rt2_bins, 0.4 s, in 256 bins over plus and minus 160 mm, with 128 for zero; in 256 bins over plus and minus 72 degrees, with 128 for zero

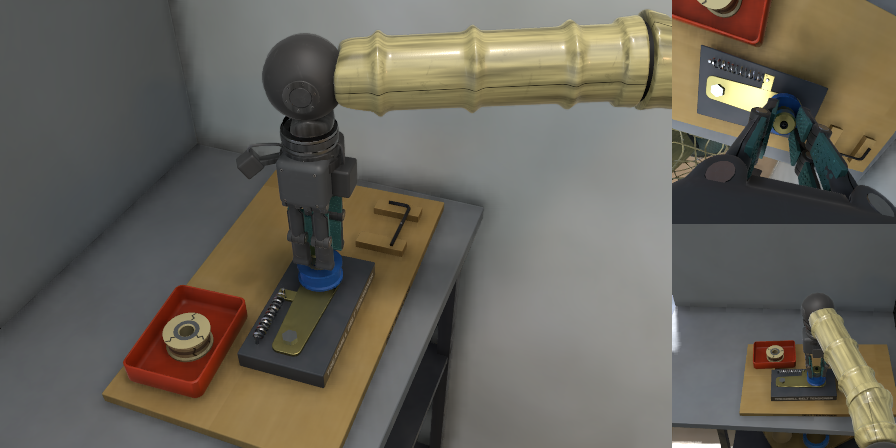R 764 216 107, 2 0 -100, 84 -54 1, 26. Camera 142 322 660, 75 -16 -64, -24 -97 -5

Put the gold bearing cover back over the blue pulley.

0 128 128 123 128 128 128 220
